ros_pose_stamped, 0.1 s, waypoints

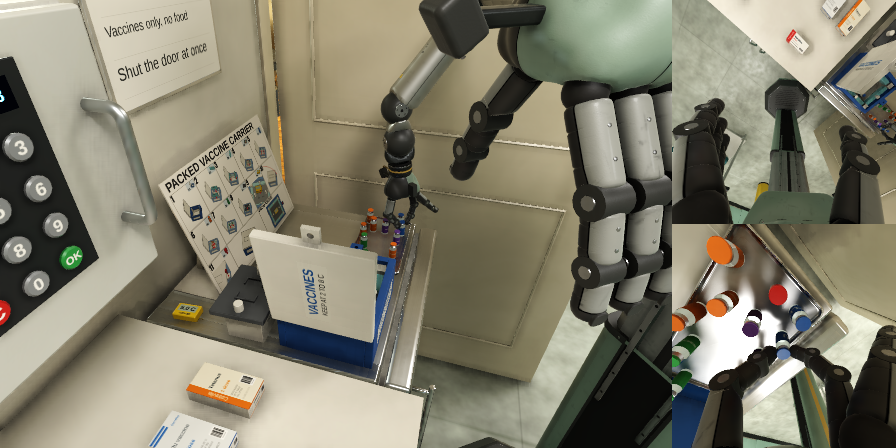R 140 -572 54, -12 7 -99, -97 -22 10, 12, tips 0 -16 145, 23 100 131, 0 13 147, -23 98 133. L 407 60 526, 0 0 -100, 0 -100 0, 126, tips 0 76 145, 23 -74 147, 0 -74 147, -23 -74 147. Base. Camera 595 230 665, -26 -78 -57, -95 31 1
right_pose: {position: {x: 0.1396, y: -0.5719, z: 0.0538}, orientation: {x: 0.779, y: -0.623, z: -0.067, w: 0.009}}
right_gripper: {position: 0.0120}
right_thumb: {thumb_x: 0.0000, thumb_y: -0.0165, thumb_z: 0.1450}
right_index: {index_x: 0.0230, index_y: 0.1003, index_z: 0.1314}
right_middle: {middle_x: 0.0000, middle_y: 0.0132, middle_z: 0.1467}
right_ring: {ring_x: -0.0230, ring_y: 0.0977, ring_z: 0.1335}
left_pose: {position: {x: 0.4066, y: 0.0604, z: 0.5261}, orientation: {x: -1.000, y: 0.000, z: 0.002, w: 0.001}}
left_gripper: {position: 0.1261}
left_thumb: {thumb_x: 0.0000, thumb_y: 0.0757, thumb_z: 0.1449}
left_index: {index_x: 0.0230, index_y: -0.0741, index_z: 0.1465}
left_middle: {middle_x: 0.0000, middle_y: -0.0741, middle_z: 0.1465}
left_ring: {ring_x: -0.0230, ring_y: -0.0741, ring_z: 0.1465}
base: {forward: 0.0000, left: 0.0000, turn_left: 0.000}

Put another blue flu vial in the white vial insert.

right_pose: {position: {x: 0.1388, y: -0.5723, z: 0.0939}, orientation: {x: 0.779, y: -0.623, z: -0.064, w: 0.013}}
right_gripper: {position: 0.0000}
right_thumb: {thumb_x: 0.0000, thumb_y: -0.0145, thumb_z: 0.1443}
right_index: {index_x: 0.0230, index_y: 0.1007, index_z: 0.1312}
right_middle: {middle_x: 0.0000, middle_y: 0.0100, middle_z: 0.1454}
right_ring: {ring_x: -0.0230, ring_y: 0.1008, ring_z: 0.1307}
left_pose: {position: {x: 0.4059, y: 0.0602, z: 0.5265}, orientation: {x: -1.000, y: 0.000, z: 0.001, w: 0.000}}
base: {forward: 0.0002, left: -0.0002, turn_left: 0.000}
